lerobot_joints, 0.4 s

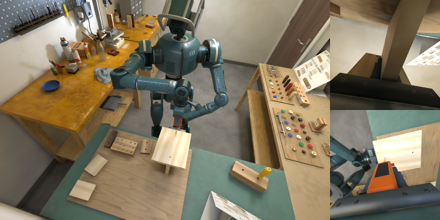R joints 99 26 -88 93 -82 95 -1, 467 -76 328, 1 1 -100, 93 -37 1, 42. L joints 54 7 -114 81 132 71 -58, 497 -86 113, 92 -39 2, 39 92 0, 18. Torso joints 481. Base. Camera 976 -255 978, -66 14 -74, 15 99 5
{"right_j1.pos": 99.1, "right_j2.pos": 25.6, "right_j3.pos": -87.7, "right_j4.pos": 92.5, "right_j5.pos": -81.8, "right_j6.pos": 95.3, "right_j7.pos": -0.6, "right_grip.pos": 38, "left_j1.pos": 54.0, "left_j2.pos": 7.5, "left_j3.pos": -114.5, "left_j4.pos": 80.7, "left_j5.pos": 132.1, "left_j6.pos": 71.2, "left_j7.pos": -58.3, "left_grip.pos": 16, "t1.pos": 480.5, "forward.pos": 0.0, "left.pos": 0.0, "turn_left.pos": 0.0}

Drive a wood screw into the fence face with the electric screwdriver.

{"right_j1.pos": 97.3, "right_j2.pos": 25.8, "right_j3.pos": -88.9, "right_j4.pos": 92.6, "right_j5.pos": -82.8, "right_j6.pos": 93.7, "right_j7.pos": 0.1, "right_grip.pos": 29, "left_j1.pos": 54.0, "left_j2.pos": 7.4, "left_j3.pos": -114.4, "left_j4.pos": 80.8, "left_j5.pos": 132.2, "left_j6.pos": 71.3, "left_j7.pos": -58.5, "left_grip.pos": 1, "t1.pos": 479.5, "forward.pos": 0.0, "left.pos": -0.1, "turn_left.pos": 0.0}
